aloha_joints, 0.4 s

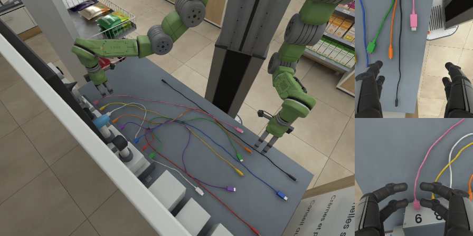R joints 48 17 21 64 135 128 27, 411 -560 72, 1 0 -100, 50 87 1, 21, tips 18 -19 131, 18 19 130, -18 19 131, -18 -19 130. L joints 9 -5 -9 129 116 153 92, 350 237 69, 0 0 -100, -96 26 0, 126, tips 18 74 147, 18 -74 147, -18 -74 147, -18 74 147. Torso joints 839. Base. Camera 835 13 821, -48 -20 -85, -39 92 1
[0.152, -0.092, -0.150, 2.243, 2.023, 2.667, 1.604, 1.00, 0.018, 0.074, 0.147, 0.018, -0.074, 0.147, -0.018, -0.074, 0.147, -0.018, 0.074, 0.147, 0.837, 0.298, 0.368, 1.121, 2.357, 2.228, 0.466, 0.17, 0.018, -0.019, 0.131, 0.018, 0.019, 0.130, -0.018, 0.019, 0.131, -0.018, -0.019, 0.130, 0.839, 0.000, 0.000, 0.000]

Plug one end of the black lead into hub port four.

[0.152, -0.091, -0.150, 2.242, 2.024, 2.667, 1.604, 1.00, 0.018, 0.074, 0.147, 0.018, -0.074, 0.147, -0.018, -0.074, 0.147, -0.018, 0.074, 0.147, 0.895, 0.035, 0.478, 1.361, 2.238, 2.393, 0.616, 0.17, 0.018, -0.019, 0.131, 0.018, 0.019, 0.130, -0.018, 0.020, 0.131, -0.018, -0.020, 0.130, 0.839, 0.000, 0.000, 0.000]
